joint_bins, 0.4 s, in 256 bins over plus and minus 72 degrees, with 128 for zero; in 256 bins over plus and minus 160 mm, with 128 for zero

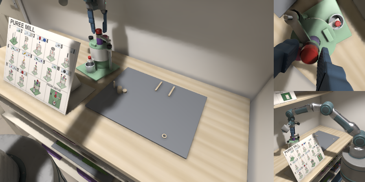R joints -22 46 63 0 70 -15, 674 262 215, 1 0 -100, -60 80 -1, 36. Torso joints 234. Base. Camera 113 -322 546, 64 36 -68, 54 -84 6

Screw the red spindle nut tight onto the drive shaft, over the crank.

130 125 134 128 125 36 101 128 128 128 128
